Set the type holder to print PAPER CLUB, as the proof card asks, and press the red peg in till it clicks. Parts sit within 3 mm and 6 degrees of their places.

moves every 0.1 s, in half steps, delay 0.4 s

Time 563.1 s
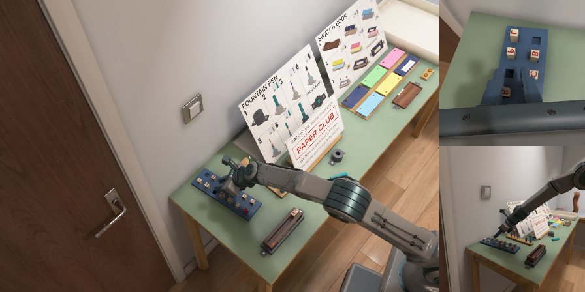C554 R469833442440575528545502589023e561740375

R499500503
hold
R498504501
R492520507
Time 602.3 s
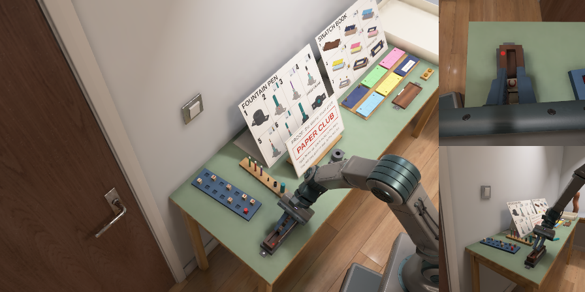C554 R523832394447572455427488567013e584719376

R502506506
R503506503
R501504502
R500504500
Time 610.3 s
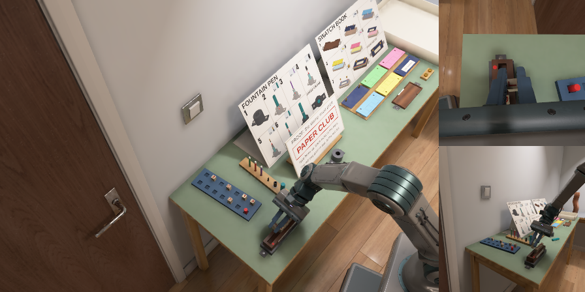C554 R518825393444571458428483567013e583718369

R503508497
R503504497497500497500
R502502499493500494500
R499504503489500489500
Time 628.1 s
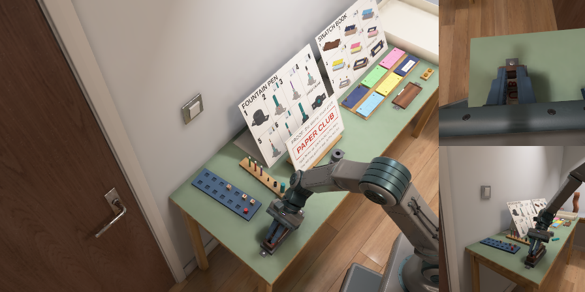C554 R515834387454572449426501568013e580722377

R500502500500500500500
R500500500
R500490500
R500472500
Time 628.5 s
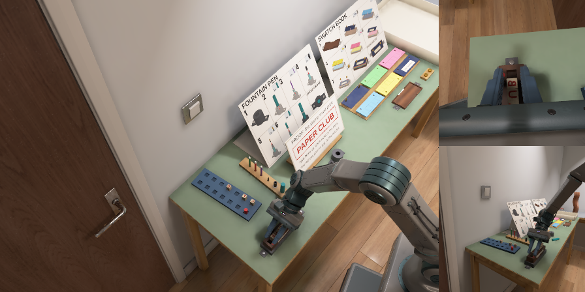C554 R515834387454573449426500568023e580722377

R495462509502512499500
R484466524505534496500
R474480538507552491500
R471494546508562488500
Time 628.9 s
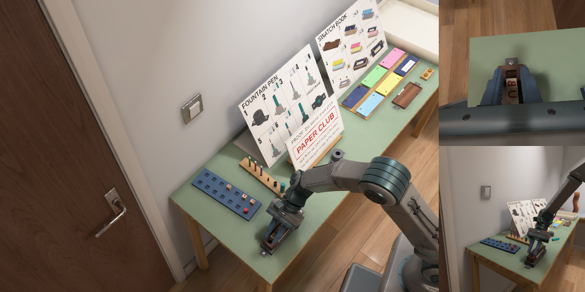C554 R515833387454572449426501568023e580722377

R469506551507566486500
R469510551506568487500
R469510551505568485500
R469510551503568486500
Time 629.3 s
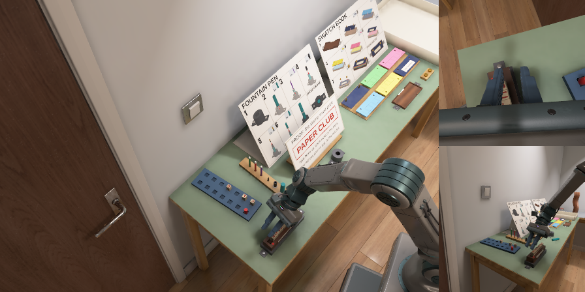C554 R512827393446576464446501584023e585717373

R469510551500568485500e462520453
R469512551499568486500e446532440
R468510549499568486500
R470510549497566486500
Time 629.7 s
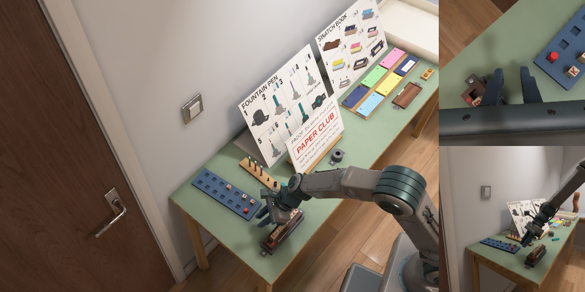C554 R506829403444583493490501600023e585717368

R475508540497556488500
R481506529497542493500
R488502518499526496500
R496500510499512498500
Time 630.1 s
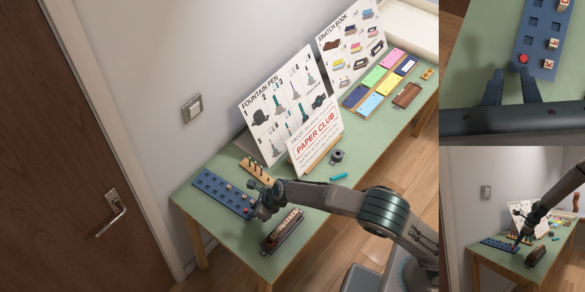C554 R499832413456588516537502593023e575723357

hold
hold
R494522507
R486542512502502499500
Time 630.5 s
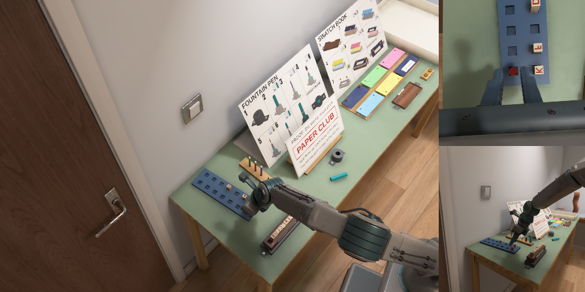C554 R496833419466591524560501580023e564733347

R487548512
R495536504
R500522500
R500512500
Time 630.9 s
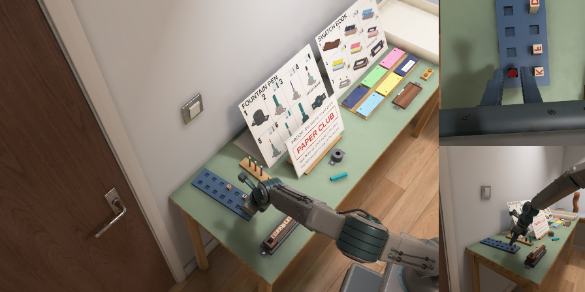C554 R495835419466591524560501580023e563734347

hold
R502502499
hold
R500500500500500500477
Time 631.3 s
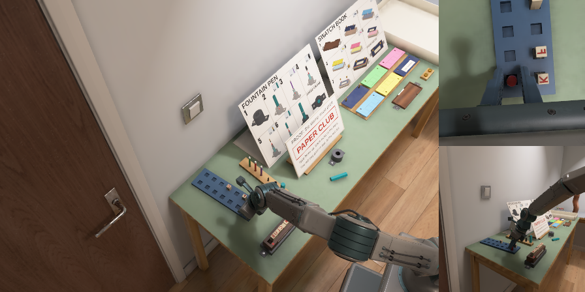C554 R494842421467591525561500579023e559739349

hold
hold
hold
hold
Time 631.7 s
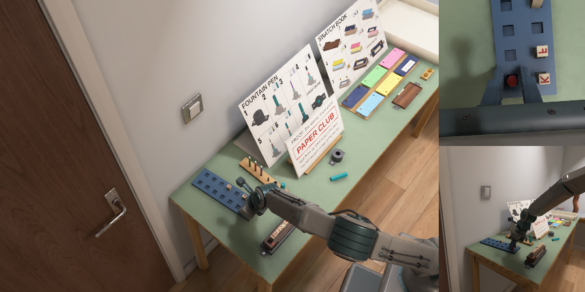C554 R494843420467591525561500579021e559739349

hold
R500490500
R500478500
R500464500
R501454497500496500500
R506438489500484500500
R514432477504470499500
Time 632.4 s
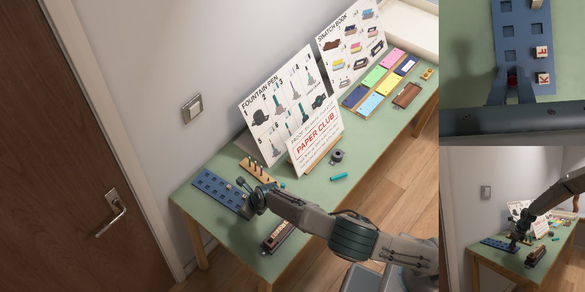C554 R494841420467591525561500579013e559739349

R521450461506452498500
R526478447507436497500
R527496444507430497500
R529500443507430497500
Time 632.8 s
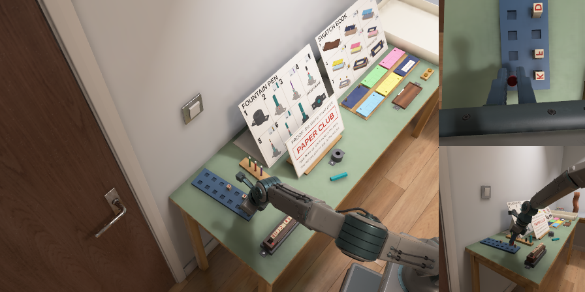C554 R495831419465591523555500584013e563734347

R529502443506428500500
R529502443506428500500
R529500443507428501500
R528502441507430501500e527484519
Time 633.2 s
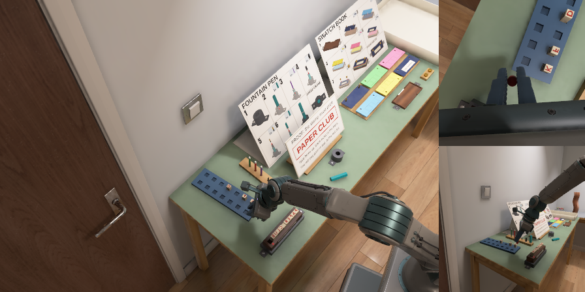C554 R500826409459590511514494599013e575722352

R527502444506432504500e521488515
R527502448505434502500
R522502459503448503500
R515500473503464501500
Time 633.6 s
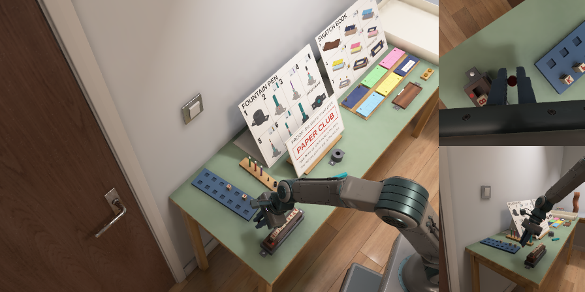C554 R505826397456590495465488593013e584716359

R507500486501480502500
R502500495
hold
hold
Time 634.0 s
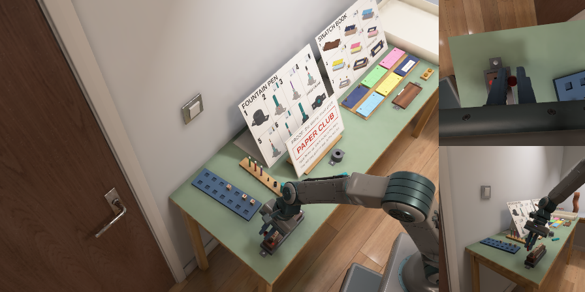C554 R510827387459589480432484571013e588714362

R510512494
R520522490502500499500
R519524494
R512518502
R506516504
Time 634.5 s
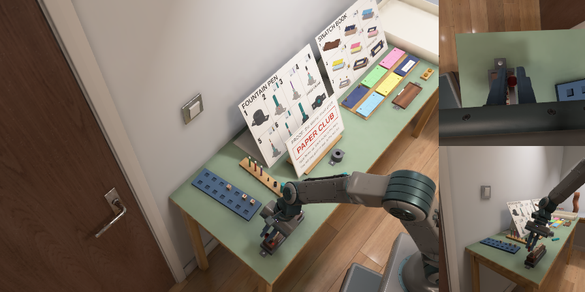C554 R511827386460589478427484567013e588714363

R503512501
R501506497
R503502497499500498500
R501502497497500497500
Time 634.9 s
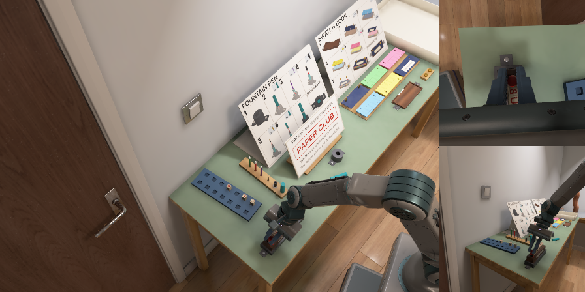C554 R514831385460589479427483567013e588714363

R500504500493500492500
R496506501488500487500
R494504502485500484500
R494502502488500486500
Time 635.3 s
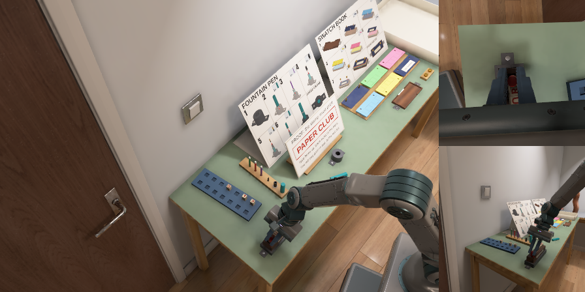C554 R515832385460589479427484567013e587714364

R497504503491500488500
hold
hold
hold
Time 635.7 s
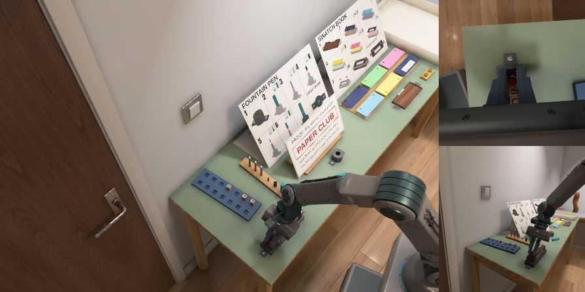C554 R514833385467590472426494568013e583717364

R500510500
R500516500
R500520500
R500522500
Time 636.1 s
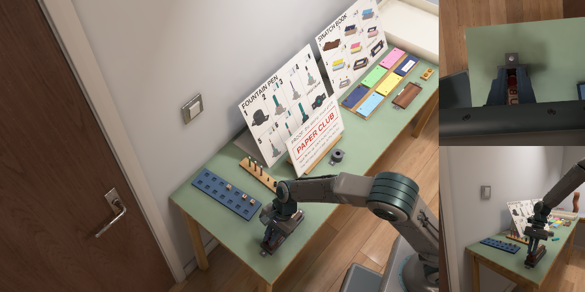C554 R514833385472591468426501568013e581719365

hold
hold
R498508501
R498502501
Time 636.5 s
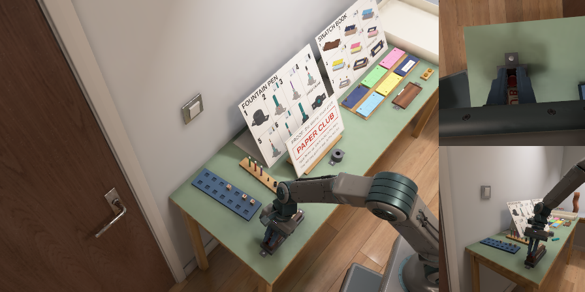C554 R514835385472591469426500568013e580719365

R498496501
R500492500
hold
R500494500498500501500
hold
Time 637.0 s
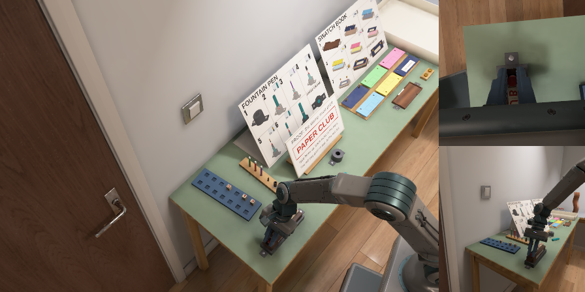C554 R514835385472591468426501568013e580720366

hold
R499504498
R499508498500500500511
hold
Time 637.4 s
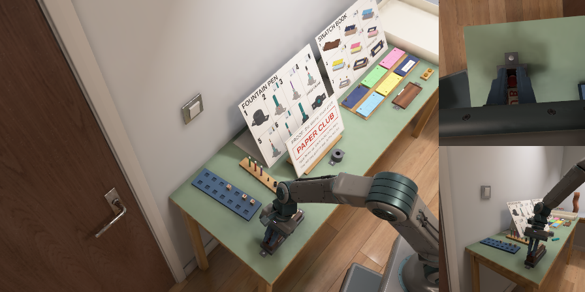C554 R514834385472591468426501568013e580719365

R500504500
hold
R500498500
R500482500
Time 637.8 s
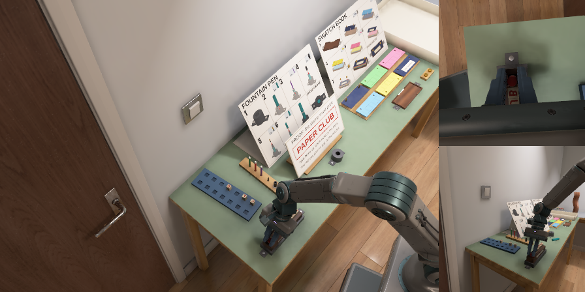C554 R514835385472591468426501568024e580719366

R501462502
R507434506
R515416516500500500540
R534412532500500500540
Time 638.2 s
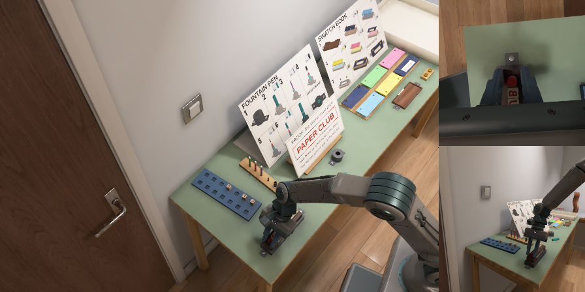C554 R514835385472591468426501568024e580720366

R552420548500502500540
R562428557500502500540
R561432555500500500540
R548448543500498500518
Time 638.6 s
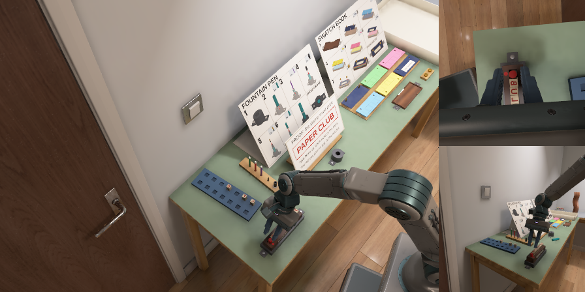C554 R516821387472590468426501568038e587715364

R532464532
R516482517
hold
hold
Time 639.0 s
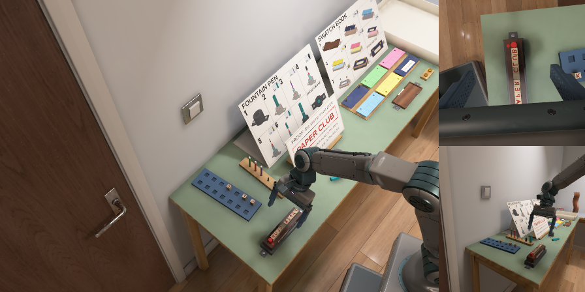C554 R528806398471590468427500568110e599709365

hold
hold
hold
hold
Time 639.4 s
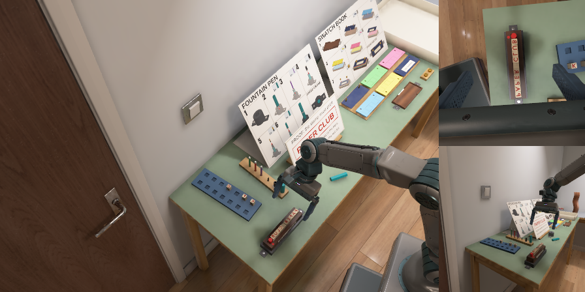C554 R531803401471590468426501568110e603707365

hold
hold
hold
hold
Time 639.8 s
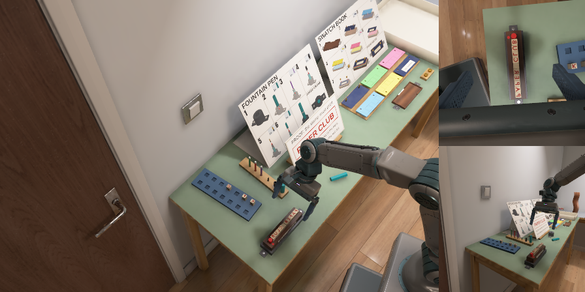C554 R531803401472590468426501568110e603707365

hold
hold
hold
hold
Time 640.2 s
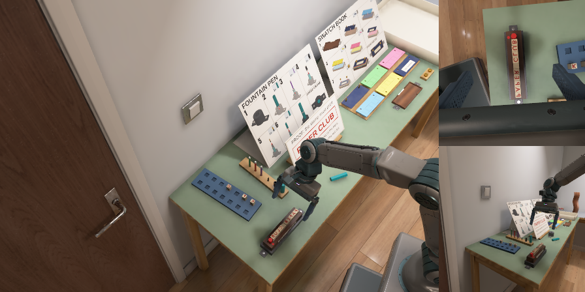C554 R531803401472590468426501568110e603707365

done
